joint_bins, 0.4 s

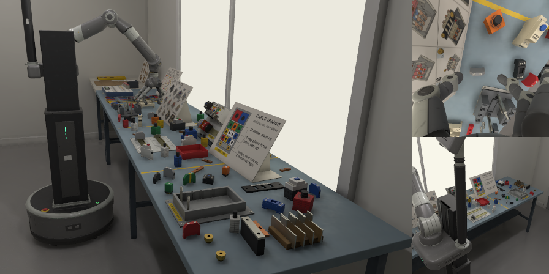R joints 97 55 -12 85 -2 52 130, -109 -584 131, -2 6 -100, -22 97 6, 76, tips 0 -51 176, 30 124 157, 0 49 178, -30 124 157. Torso joints 922. Base. Camera -2484 -32 608, 89 -36 -29, -37 -93 3

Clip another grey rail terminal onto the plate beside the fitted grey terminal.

123 146 131 127 138 108 130 129 128 128 128 128 128 128 128 128 128 128 128 128 128 128 128 128
